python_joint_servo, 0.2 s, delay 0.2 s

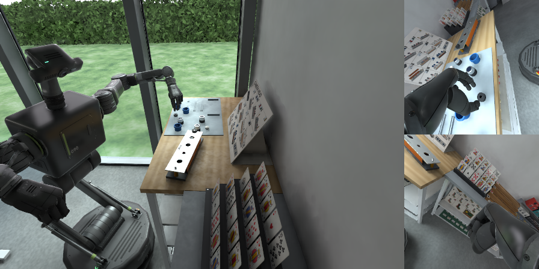R joints 121 93 -78 137 -82 80 -152, 342 -306 167, 0 0 -100, 94 33 0, 0, tips 21 44 80, 17 48 125, 6 43 74, -10 40 66, -22 39 59. L joints 105 117 -86 96 122 -83 -66, 258 570 71, 0 0 -100, -71 70 0, 34, tips 15 -23 124, 24 -72 125, 6 -71 125, -10 -40 66, -21 -39 59. Torso joints 182. Base. Camera 837 -506 654, -29 78 -55, 94 33 -3
right.servo_j([2.110, 1.631, -1.359, 2.396, -1.436, 1.402, -2.659])
right.gripper.move(0.000)
right.move_thumb(0.021, 0.044, 0.080)
right.move_index(0.017, 0.048, 0.125)
right.move_middle(0.006, 0.043, 0.074)
right.move_ring(-0.010, 0.040, 0.066)
right.move_little(-0.022, 0.039, 0.059)
left.servo_j([1.831, 2.048, -1.509, 1.667, 2.134, -1.451, -1.149])
left.gripper.move(0.034)
left.move_thumb(0.015, -0.023, 0.124)
left.move_index(0.024, -0.072, 0.125)
left.move_middle(0.006, -0.071, 0.125)
left.move_ring(-0.010, -0.040, 0.066)
left.move_little(-0.021, -0.039, 0.059)
torso.move(0.182)
base.move(0.000, 0.000, 0.000)

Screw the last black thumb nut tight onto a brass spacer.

right.move_middle(0.006, 0.043, 0.075)
left.servo_j([1.827, 2.054, -1.623, 1.672, 2.135, -1.352, -1.214])
left.gripper.move(0.040)
left.move_thumb(0.015, -0.020, 0.124)
left.move_index(0.024, -0.075, 0.125)
left.move_middle(0.006, -0.074, 0.125)
